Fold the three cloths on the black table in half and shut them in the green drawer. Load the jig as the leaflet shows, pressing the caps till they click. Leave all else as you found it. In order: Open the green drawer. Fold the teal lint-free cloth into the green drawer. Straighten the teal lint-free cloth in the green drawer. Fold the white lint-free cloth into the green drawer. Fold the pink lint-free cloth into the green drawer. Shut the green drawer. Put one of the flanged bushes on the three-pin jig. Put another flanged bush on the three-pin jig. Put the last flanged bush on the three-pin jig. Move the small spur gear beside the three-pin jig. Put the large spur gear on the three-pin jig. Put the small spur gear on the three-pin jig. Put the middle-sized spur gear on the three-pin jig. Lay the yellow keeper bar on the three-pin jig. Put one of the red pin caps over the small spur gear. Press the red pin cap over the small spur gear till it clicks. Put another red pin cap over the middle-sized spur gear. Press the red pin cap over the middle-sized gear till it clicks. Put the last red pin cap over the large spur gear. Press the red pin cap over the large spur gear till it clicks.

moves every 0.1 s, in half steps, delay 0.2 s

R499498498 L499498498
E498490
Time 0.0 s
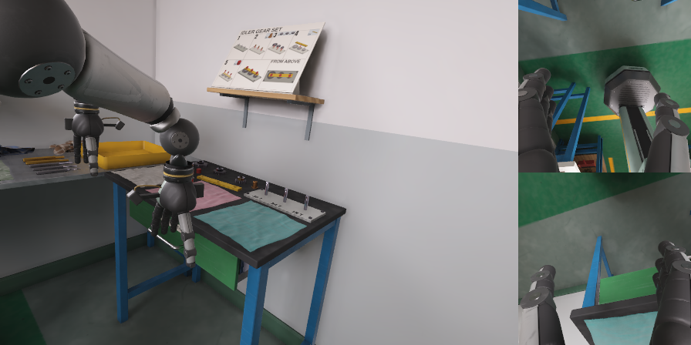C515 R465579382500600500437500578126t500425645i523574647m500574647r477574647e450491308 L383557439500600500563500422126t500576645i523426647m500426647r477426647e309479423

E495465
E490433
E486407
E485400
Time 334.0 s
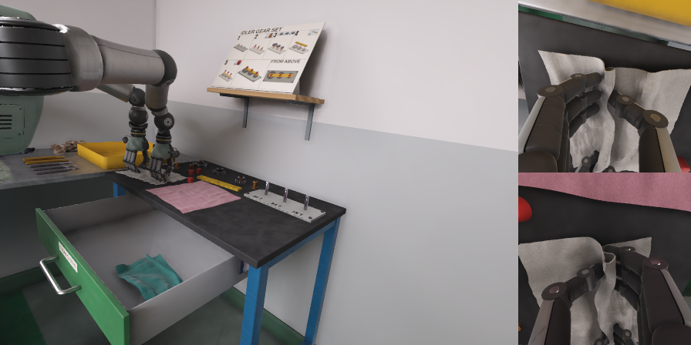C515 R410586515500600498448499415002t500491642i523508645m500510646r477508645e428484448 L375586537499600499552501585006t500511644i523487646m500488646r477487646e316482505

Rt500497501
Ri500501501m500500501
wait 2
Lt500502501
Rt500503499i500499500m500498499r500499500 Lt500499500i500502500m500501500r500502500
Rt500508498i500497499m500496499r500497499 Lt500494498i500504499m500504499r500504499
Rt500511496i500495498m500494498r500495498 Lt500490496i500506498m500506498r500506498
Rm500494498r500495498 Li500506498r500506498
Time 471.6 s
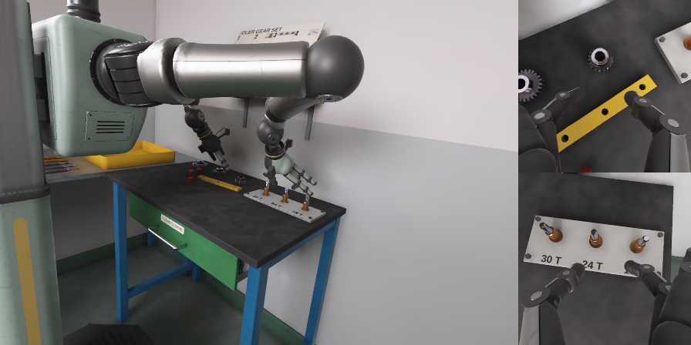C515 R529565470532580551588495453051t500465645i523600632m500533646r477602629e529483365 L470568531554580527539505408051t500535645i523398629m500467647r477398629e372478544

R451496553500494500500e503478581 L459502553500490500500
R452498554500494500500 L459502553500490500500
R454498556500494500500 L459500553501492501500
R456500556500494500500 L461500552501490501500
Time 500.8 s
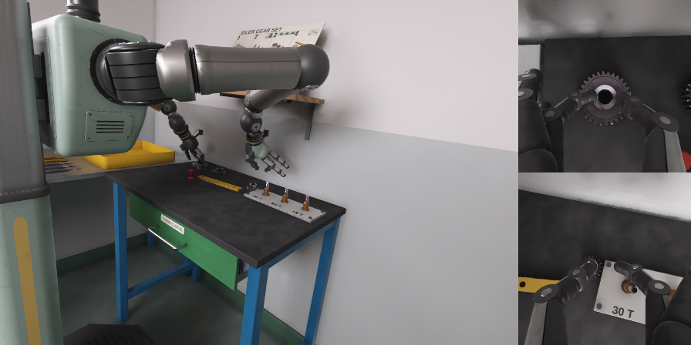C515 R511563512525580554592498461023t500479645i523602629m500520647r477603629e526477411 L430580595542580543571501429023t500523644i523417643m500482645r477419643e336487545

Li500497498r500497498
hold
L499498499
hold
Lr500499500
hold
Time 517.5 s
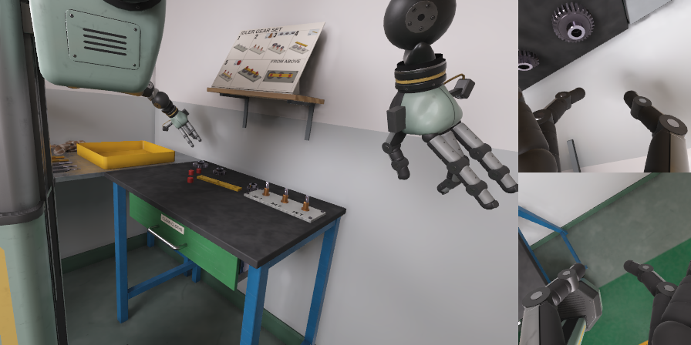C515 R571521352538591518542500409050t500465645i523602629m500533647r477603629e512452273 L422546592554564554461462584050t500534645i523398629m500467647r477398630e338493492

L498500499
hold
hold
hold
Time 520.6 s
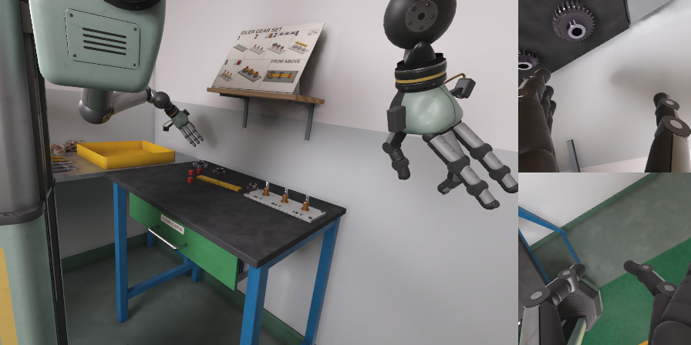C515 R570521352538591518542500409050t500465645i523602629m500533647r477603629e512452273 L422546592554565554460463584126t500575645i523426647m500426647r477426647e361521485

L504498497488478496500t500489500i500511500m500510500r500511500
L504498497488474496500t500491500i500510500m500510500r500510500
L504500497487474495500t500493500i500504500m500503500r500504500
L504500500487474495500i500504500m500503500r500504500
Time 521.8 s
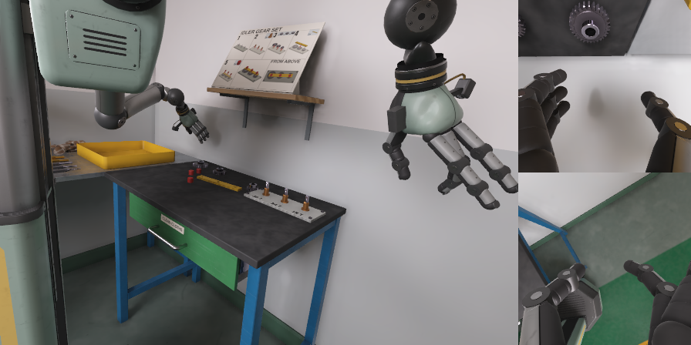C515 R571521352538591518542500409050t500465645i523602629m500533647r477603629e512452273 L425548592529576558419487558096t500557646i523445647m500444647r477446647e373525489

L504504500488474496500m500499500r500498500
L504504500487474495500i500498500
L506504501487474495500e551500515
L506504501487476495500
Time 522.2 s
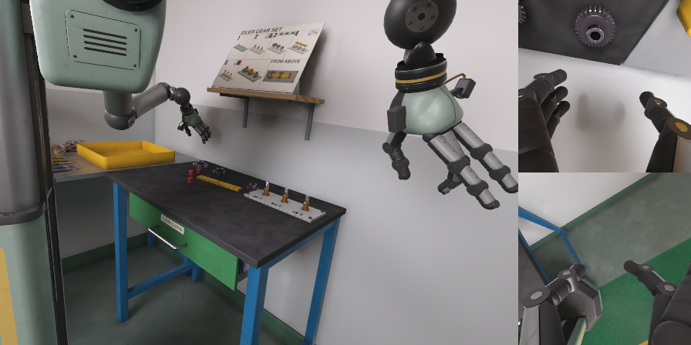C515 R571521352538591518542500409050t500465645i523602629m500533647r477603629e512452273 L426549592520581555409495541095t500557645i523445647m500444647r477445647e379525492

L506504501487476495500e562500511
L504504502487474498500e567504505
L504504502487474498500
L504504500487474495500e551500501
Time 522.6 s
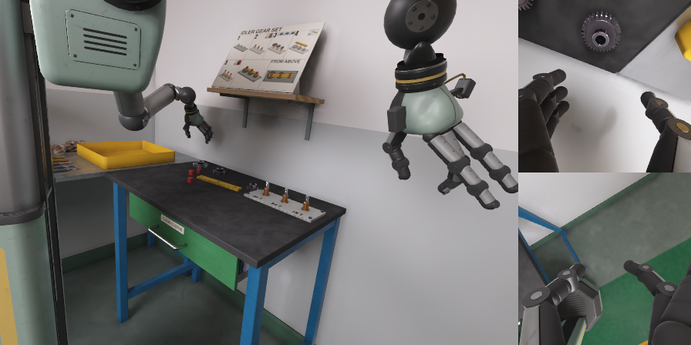C515 R571521352538591518542500409050t500465645i523602629m500533647r477603629e512452273 L427551593513586550403502523096t500557645i523444647m500444647r477444647e391525495

L504504500487474495500
L504506500486474497500
L503506504487474498500
L503506504488474496500
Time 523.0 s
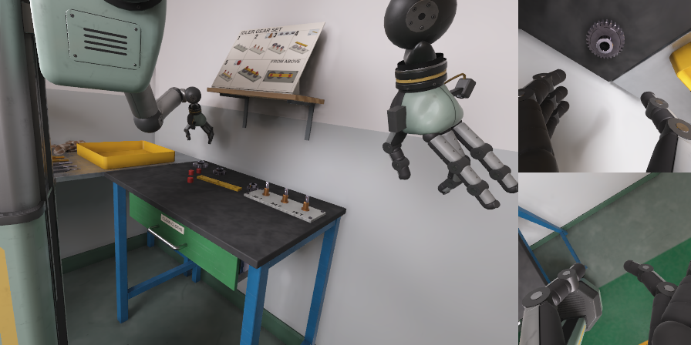C515 R571521352538591518542500409050t500465645i523602629m500533647r477603629e512452273 L428552593507590542400506503096t500557645i523444647m500444647r477444647e403525495

L504506502488474496500
L505506503488474496500
L505506503488474496500
L504508502487474495500
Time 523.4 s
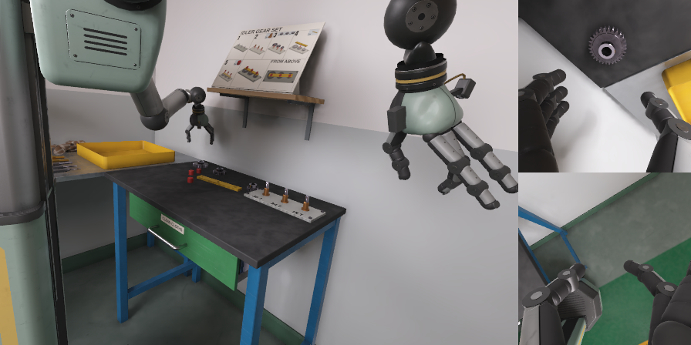C515 R571521352538591518542500409050t500465645i523602629m500533647r477603629e512452273 L429554593501594534402508483096t500557645i523444647m500444647r477444647e407522498

L504510505487476495500
L503512504487476495500
L504514502488474496500
L504514502488474496500
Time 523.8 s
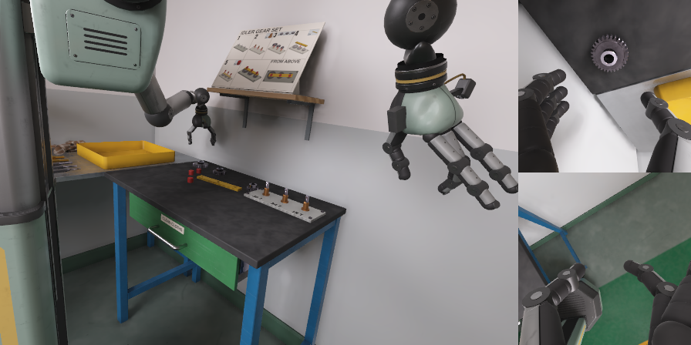C515 R571521352538591518542500409050t500465645i523602629m500533647r477603629e512452273 L430557594499597524407508463096t500557645i523444647m500444647r477444647e410519501

L503516504487474495500
L503518504487474495500
L504524502488474496500
L504528502488476496500
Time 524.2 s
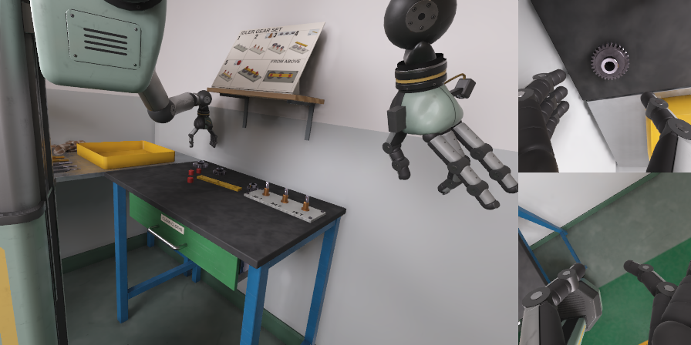C515 R571521352538591518542500409050t500465645i523602629m500533647r477603629e512452273 L431560595498599514417506445096t500557645i523444647m500444647r477444647e411515505

L502538501488478496500
L500546500490480497500
L500540500493484496500
L500528500495490497500
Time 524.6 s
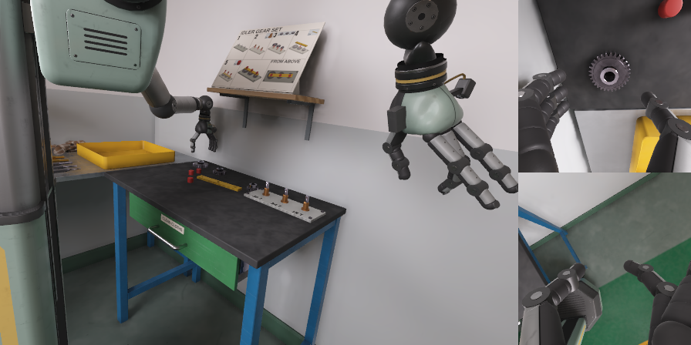C515 R571521352538591518542500409050t500465645i523602629m500533647r477603629e512452273 L432567595499600504429502430096t500557645i523444647m500444647r477444647e410511509

L498512499
hold
hold
hold
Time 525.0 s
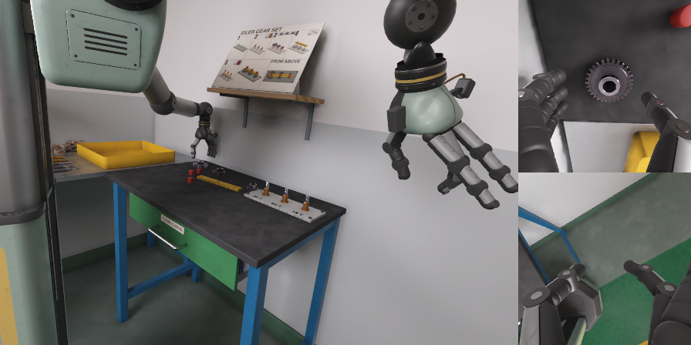C515 R571521352538591518542500409050t500465645i523602629m500533647r477603629e512452273 L432574595500600500435500424096t500557645i523444647m500444647r477444647e410509511

hold
hold
L497502496500498500500t500498500i500502500m500502500r500502500
L496506495t500495500i500501500m500501500r500501500
L494510495t500488500i500505500m500504500r500505500
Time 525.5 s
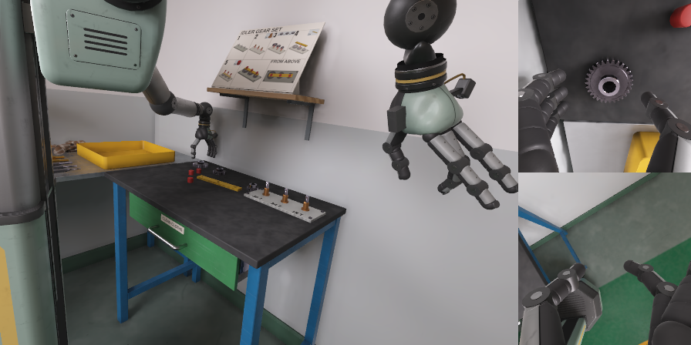C515 R571521352538591518542500409050t500465645i523602629m500533647r477603629e512452273 L432574595500600500435500424096t500557645i523444647m500444647r477444647e410509511

L491514495501500498500t500499500i500502500m500501500r500501500
L491516495t500496500i500503500m500502500r500503500
L494516495t500505500i500499500m500500499r500499500
L497516496
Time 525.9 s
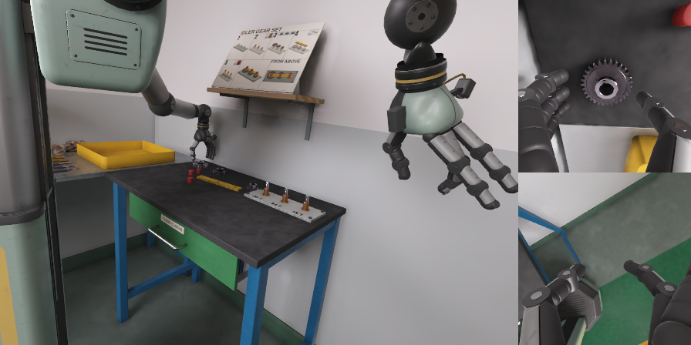C515 R571521352538591518542500409050t500465645i523602629m500533647r477603629e512452273 L431577595500600500436500423087t500551645i523447647m500446647r477447647e409510510

L497516496503498499500
L496516498
L498516499500500500500
L500510500
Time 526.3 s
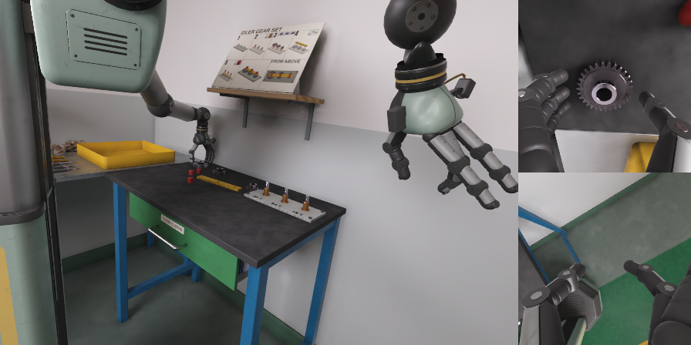C515 R571521352538591518542500409050t500465645i523602629m500533647r477603629e512452273 L430581594501600501437501423090t500555645i523447647m500447646r477447647e408511509

L501508498
L499504497
hold
hold
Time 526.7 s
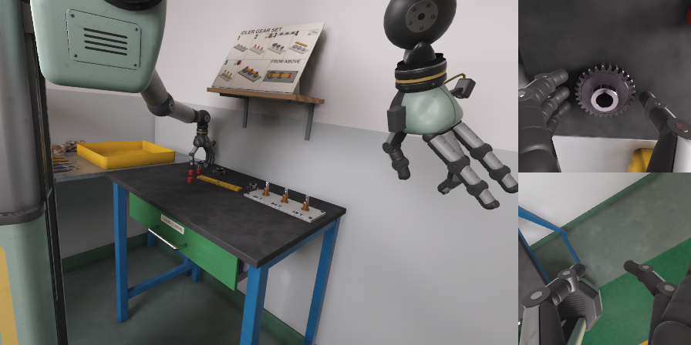C515 R571521352538591518542500409050t500465645i523602629m500533647r477603629e512452273 L431584594501600501436501423091t500555645i523447647m500447646r477447647e407510510

hold
L499500497
L499502497
L498502499
L498502499
hold
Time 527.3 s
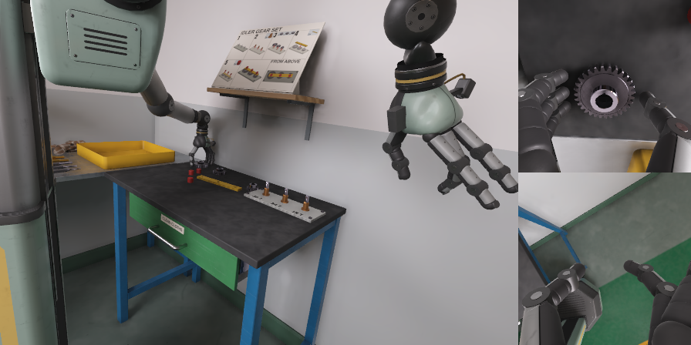C515 R571521352538591518542500409050t500465645i523602629m500533647r477603629e512452273 L431585594501600501436501423091t500555645i523447647m500447646r477447647e407510510

L499502497
hold
L498500499
hold
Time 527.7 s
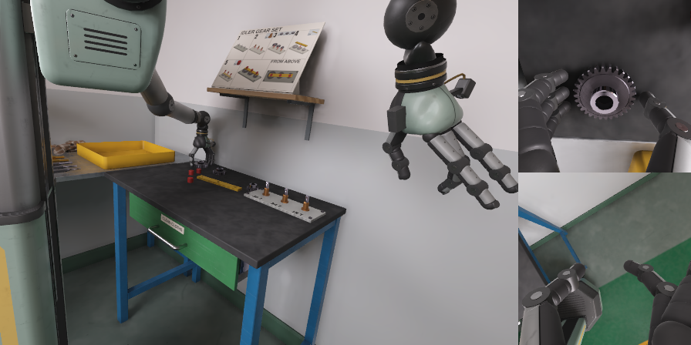C515 R571521352538591518542500409050t500465645i523602629m500533647r477603629e512452273 L431585594501600501436501423091t500555645i523447647m500447646r477447647e407510510

hold
Lt500495500i500503500m500505501r500503500
Lt500494500i500504500m500506501r500505500
Li500504500
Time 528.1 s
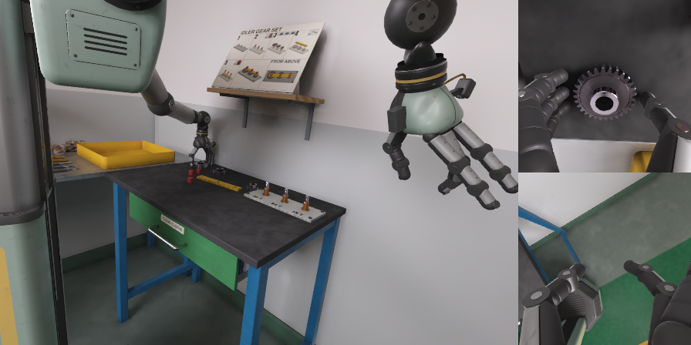C515 R571521352538591518542500409050t500465645i523602629m500533647r477603629e512452273 L431585594500600501436501423091t500555645i523447647m500447646r477447647e407510511

Li500504500m500505500r500505500
Li500505500m500504500r500505500
Lm500504500r500505500
Lt500496500i500505500m500499500r500505500
Lt500495500i500505500r500505500
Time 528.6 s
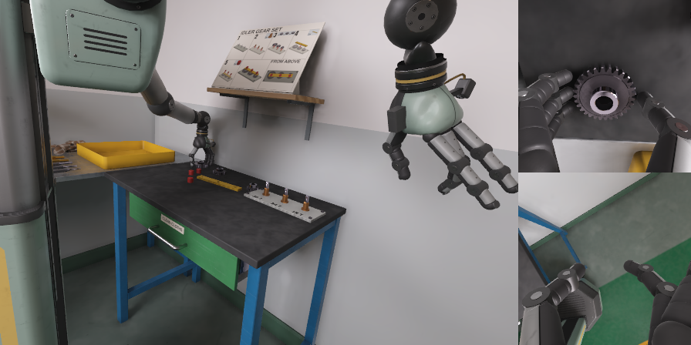C515 R571521352538591518542500409050t500465645i523602629m500533647r477603629e512452273 L431585594500600501436501423081t500552645i523453647m500453647r477454647e407510511

Lt500495500i500505500r500505500
L499502497t500495500i500505500r500505500
Lt500495500i500505500r500505500
L499500497t500495500i500505500r500505500
Lt500499500i500501500r500501500
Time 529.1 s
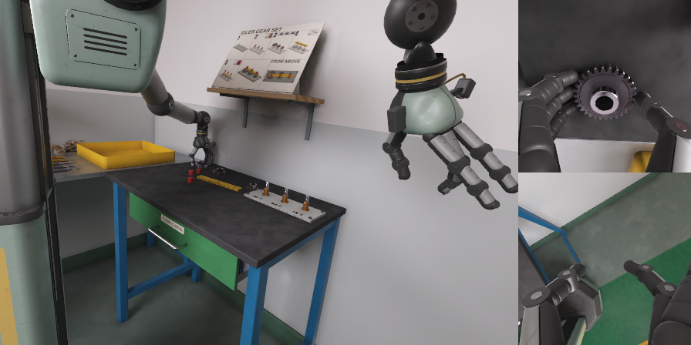C515 R571521352538591518542500409050t500465645i523602629m500533647r477603629e512452273 L431585594500600501436501423079t500549645i523459647m500452647r477459647e407510510

Lt500493500i500503500m500503500r500503500
Lt500486499i500506499m500507500r500506499
Lt500480498i500509499m500510500r500510499
hold
L498502499t500480498i500511499m500510499r500512499
L498500499
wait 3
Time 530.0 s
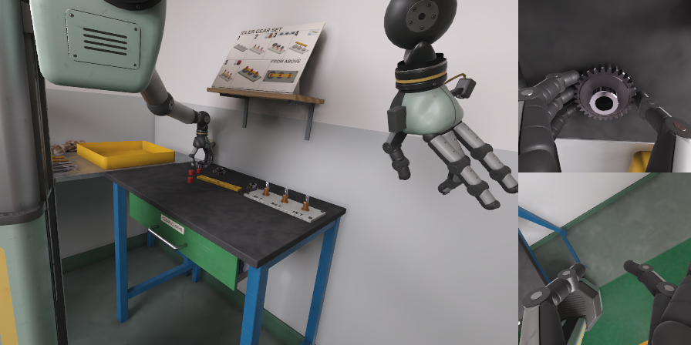C515 R571521352538591518542500409050t500465645i523602629m500533647r477603629e512452273 L431585594501600501436501423075t500546645i523461647m500454647r477460647e407510510

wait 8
L498498499
L498496499
L498492499
L498488499
L498484499
L499484497
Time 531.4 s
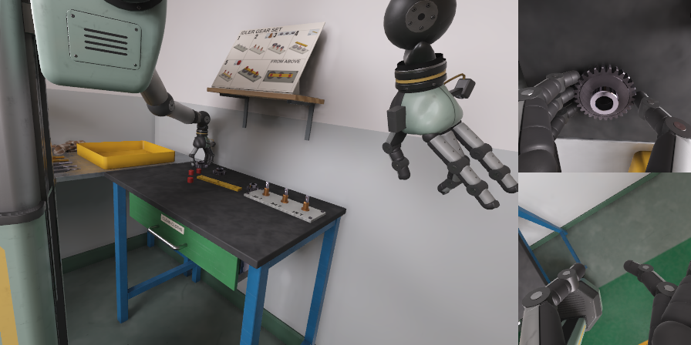C515 R571521352538591518542500409050t500465645i523602629m500533647r477603629e512452273 L431585594501600501436501423075t500546645i523461647m500454647r477460647e407510510

L499488497
L499488497
hold
hold
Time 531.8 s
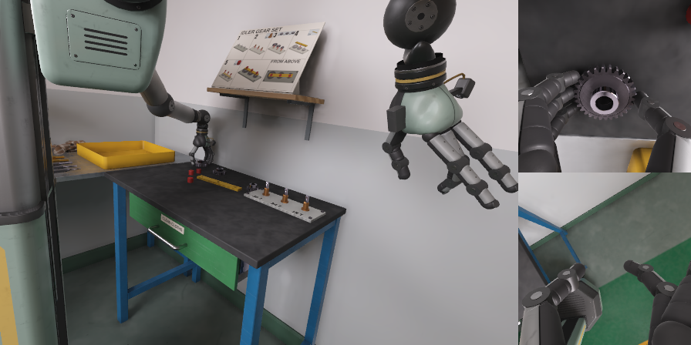C515 R570521352538591518542500409050t500465645i523602629m500533647r477603629e512452273 L431584594501600501436501423075t500546645i523461647m500454647r477460647e407511510

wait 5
L499494497
hold
L500494496
hold
hold
L501486494
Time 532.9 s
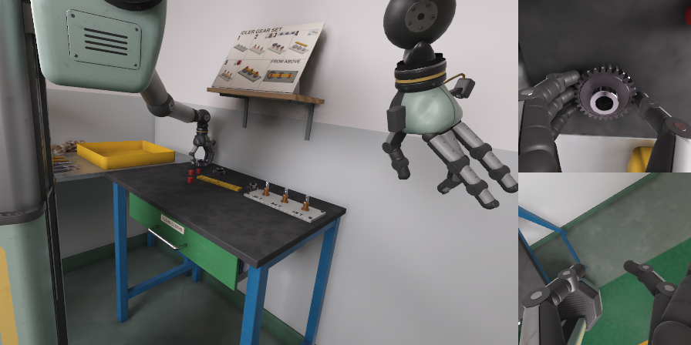C515 R570521352538591518542500409050t500465645i523602629m500533647r477603629e512452273 L431583594501600501436501423075t500546645i523461647m500454647r477460647e407511510

L503478490
L506470483
L511464479500502500500
L515468472
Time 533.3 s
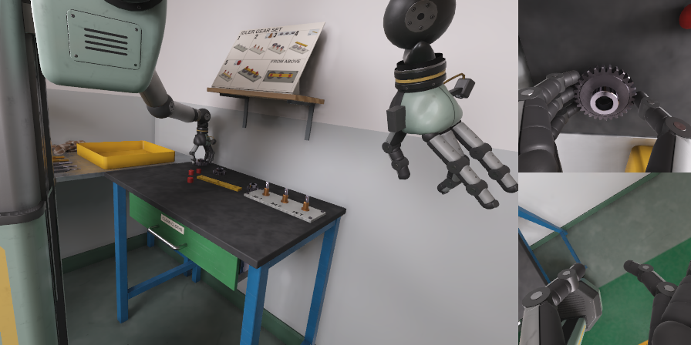C515 R570521352538591518542500409050t500465645i523602629m500533647r477603629e512452273 L431582594501600501436501423075t500546645i523461647m500454647r477460647e408512508

L518474469
L522482466500500500500
L524486467
L524490465
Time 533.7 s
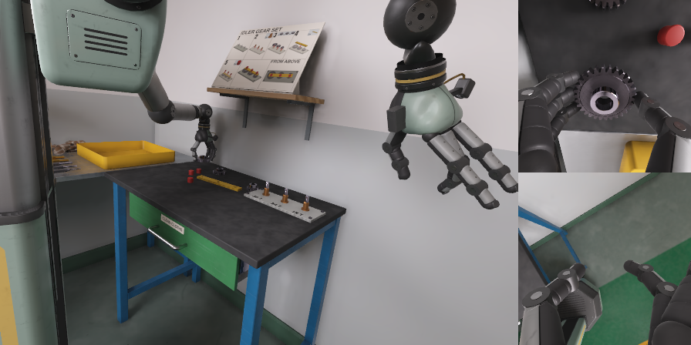C515 R570521352538591518542500409050t500465645i523602629m500533647r477603629e512452273 L435576588501600501436501423075t500546645i523461647m500454647r477460647e411517503

L527490464
L529490461
L529490461
L530492459
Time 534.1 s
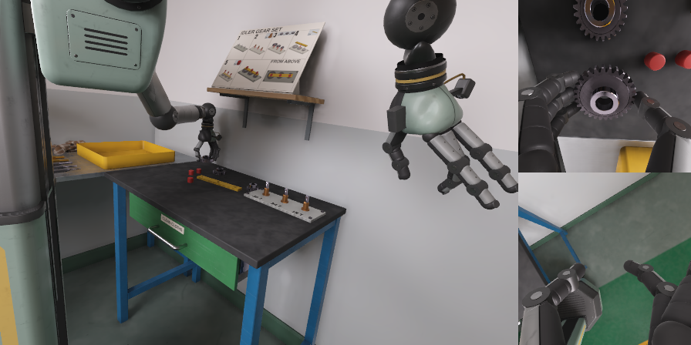C515 R571521352538591518542500409050t500465645i523602629m500533647r477603629e512452273 L440574581501600501436501423075t500546645i523461647m500454647r477460647e416522497

L532492460
L532494460
L532494460
L533492458
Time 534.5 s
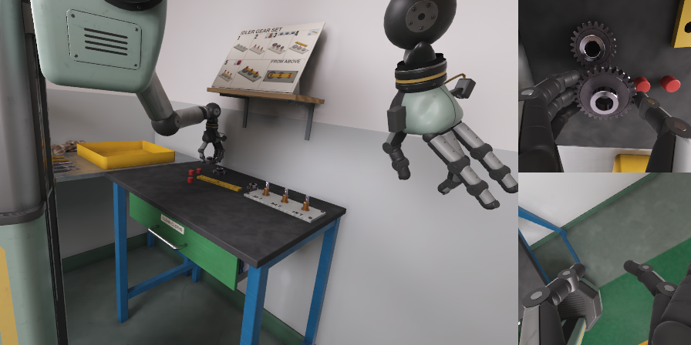C515 R571521352538591518542500409050t500465645i523602629m500533647r477603629e512452273 L447574572501600501436501423075t500546645i523461647m500454647r477460647e420526489

L533492458
L532494460
L532492460
L531490462
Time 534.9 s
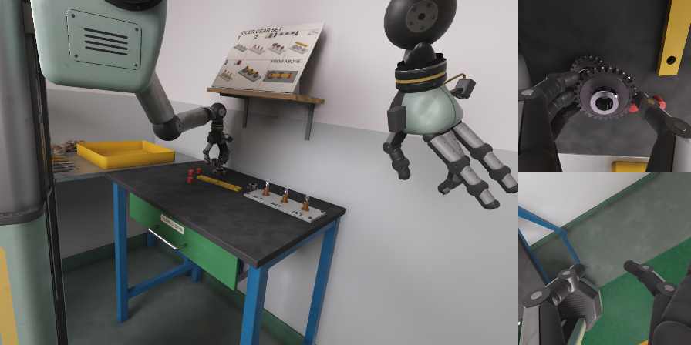C515 R571521352538591518542500409050t500465645i523602629m500533647r477603629e512452273 L455573564501600501436501424075t500546645i523461647m500454647r477460647e424529482

L531492462
L531492462
L528490463
L528490463
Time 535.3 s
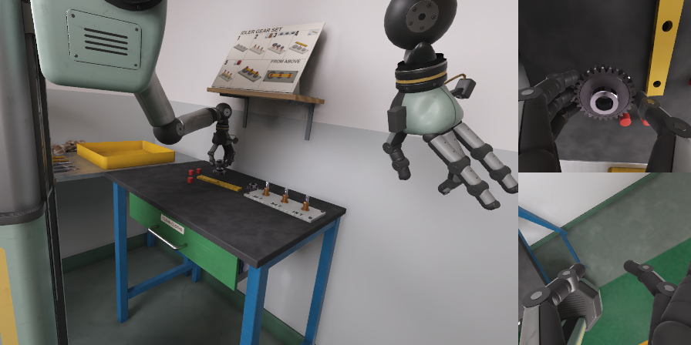C515 R571521352538591518542500409050t500465645i523602629m500533647r477603629e512452273 L462572555501600501436501424075t500546645i523461647m500454647r477460647e427531476

L530490464
L530490464
L529488465
L530490464e516500481
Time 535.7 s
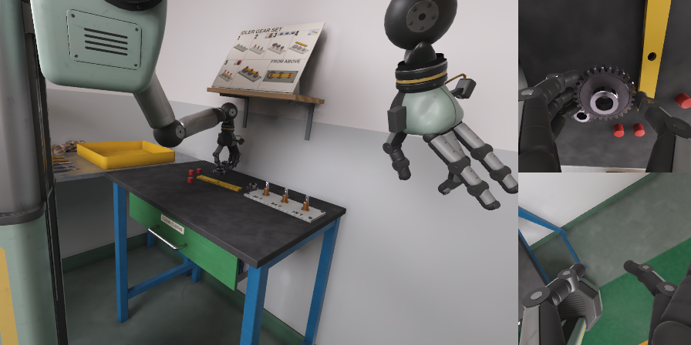C515 R571521352538591518542500409050t500465645i523602629m500533647r477603629e512452273 L469571547500600501436501424075t500546645i523461647m500454647r477460647e429532471

L530490464e516500481
L532488465e514500482
L529488465e510498485
L530490464e510498485
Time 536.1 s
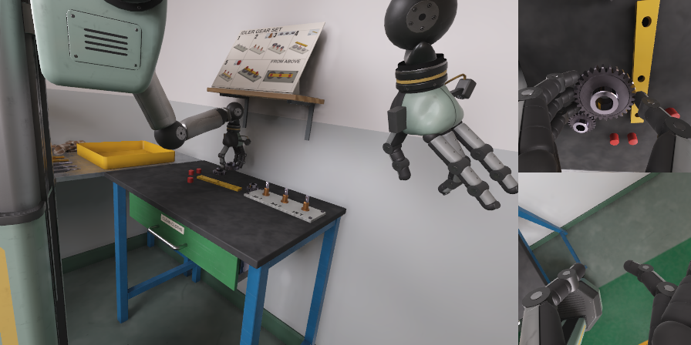C515 R571521352538591518542500409050t500465645i523602629m500533647r477603629e512452273 L477570539500600501436501424075t500546645i523461647m500454647r477460647e432532466

L530492464e510500485
L529492465e509500487
L530492464e509498487
L529492465e508498488
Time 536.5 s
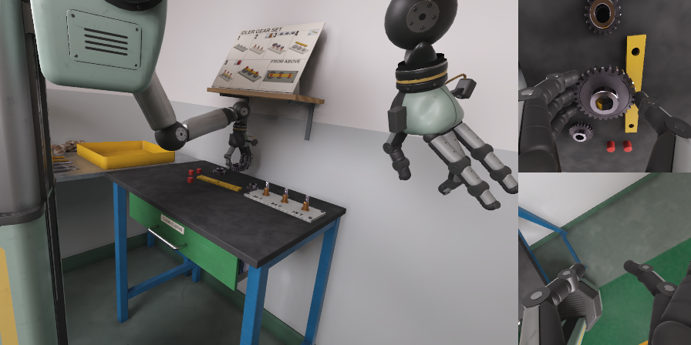C515 R571521351538591518542500409050t500465645i523602629m500533647r477603629e512452273 L484569531500600501436501424075t500546645i523461647m500454647r477460647e433533462

L531492466e508498488
L531494466e510498489
L532494465e510496489
L532494465e509496491
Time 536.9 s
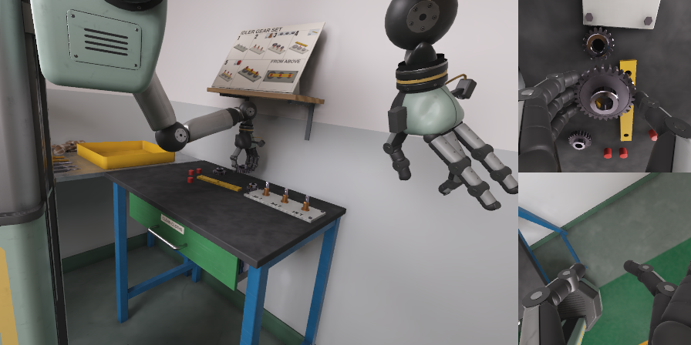C515 R571521351538591518542500409050t500465645i523602629m500533647r477603629e512452273 L491568524500600501436501424075t500546645i523461647m500454647r477460647e435533459

L531496466e508496493
L531496466e510496494
L530494468499500497500e512496495
L529494470e511496497
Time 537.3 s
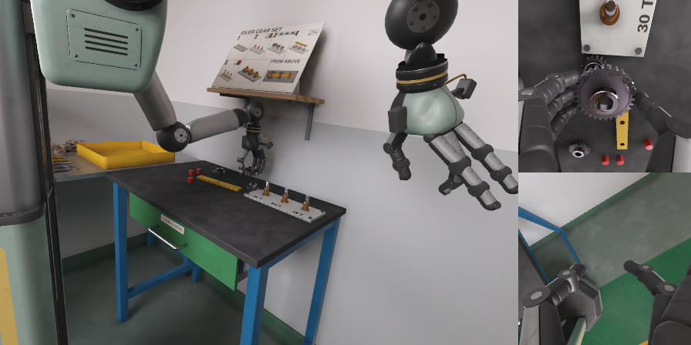C515 R571521351538591518542500409050t500465645i523602629m500533647r477603629e512452273 L499568516500600501435501424075t500546645i523461647m500454647r477460647e437532457

L525496473e510496498
L520496479e509494500
L512494486e508496502
L505494496e505498503
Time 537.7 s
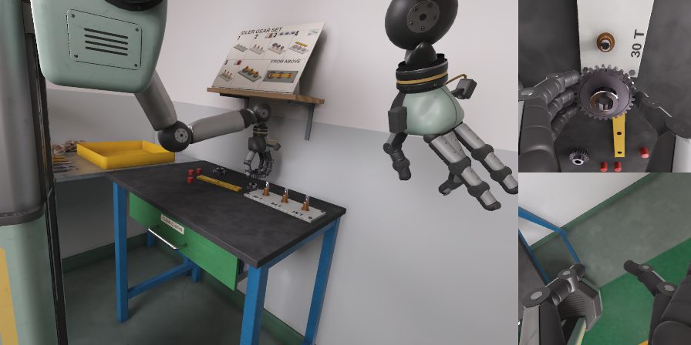C515 R571521351538591518542500409050t500465645i523602629m500533647r477603629e512452273 L505568509501600501436501424075t500546645i523461647m500454647r477460647e438532456

Le504498505
hold
hold
hold
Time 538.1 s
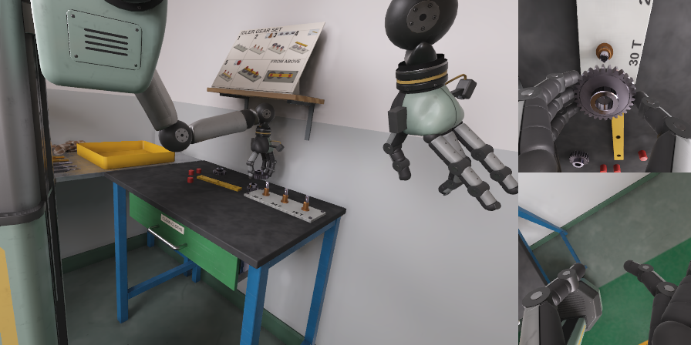C515 R571521351538591518542500409050t500465645i523602629m500533647r477603629e512452273 L507568507501600501436501424075t500546645i523461647m500454647r477460647e439531456

hold
L496496500
L495496502
hold
L497496501
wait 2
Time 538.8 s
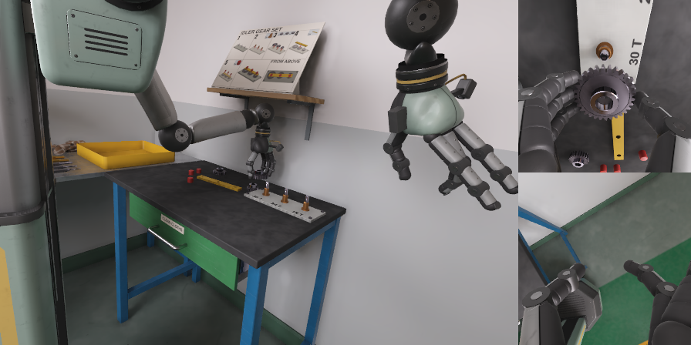C515 R571521351538591518542500409050t500465645i523602629m500533647r477603629e512452273 L507568508501600501436501424075t500546645i523461647m500454647r477460647e439531456

L501496498
L505496494
L513496488
L519498485
L519498485
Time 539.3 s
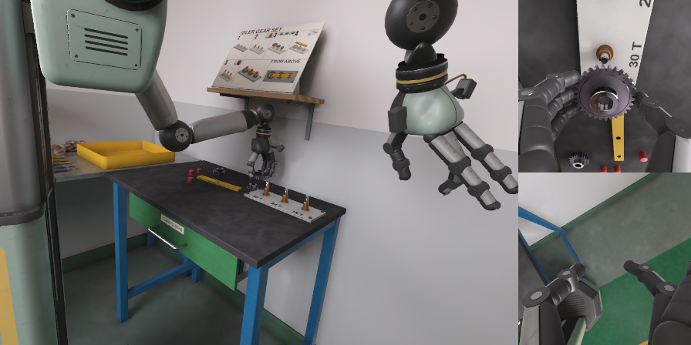C515 R571521351538591518542500409050t500465645i523602629m500533647r477603629e512452273 L508568507501600501435501424075t500546645i523461647m500454647r477460647e439531456

L519498485502500501500
L519496485
L519498485
L515496488
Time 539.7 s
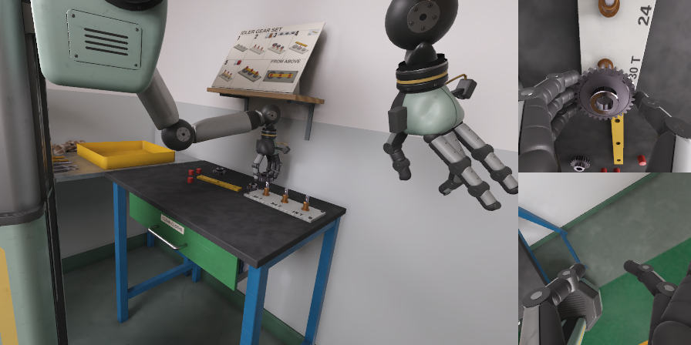C515 R571521351538591518542500409050t500465645i523602629m500533647r477603629e512452273 L513569503500600502436501424075t500546645i523461647m500454647r477460647e440530457

L508496493
L502496496
hold
hold
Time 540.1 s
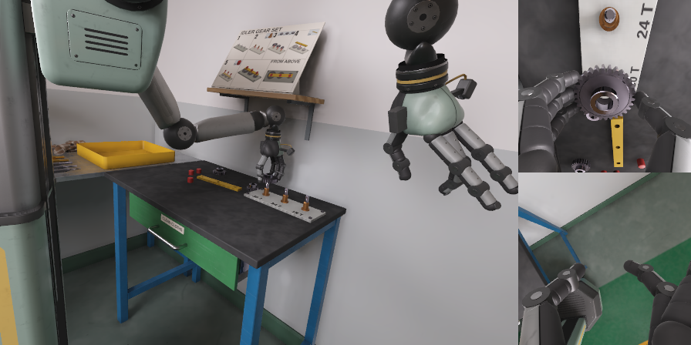C515 R571521351538591518542500409050t500465645i523602629m500533647r477603629e512452273 L517569501500600502436501424075t500546645i523461647m500454647r477460647e442530457

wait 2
L496500498
L496504498
L497506501
L497506501
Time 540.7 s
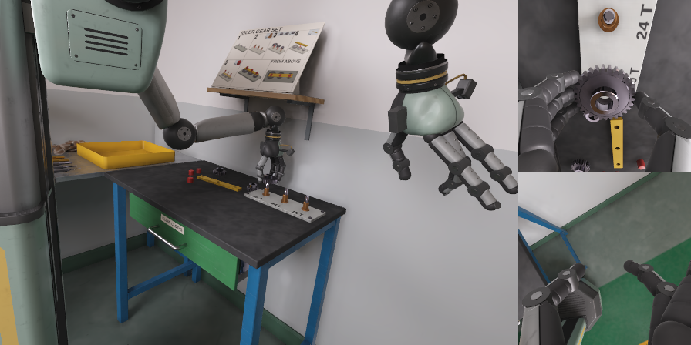C515 R571521351538591518542500409050t500465645i523602629m500533647r477603629e512452273 L516570501500600502436501424075t500546645i523461647m500454647r477460647e441530457

L497508501
L497508501
L497506501
L497506501
